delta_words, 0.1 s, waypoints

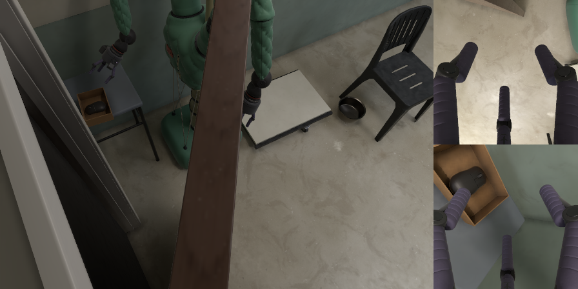R -497 1275 1039, -63 65 -42, -54 -76 -36, 83. L 163 1181 730, -25 93 -25, -57 7 82, 71. Camera 2230, 5 88 47, 100 -6 0

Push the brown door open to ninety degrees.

R right 1 up 1 near 1 tipaway 0 L left 37 up 5 away 27 tipnear 2 cw 9 tipright 8
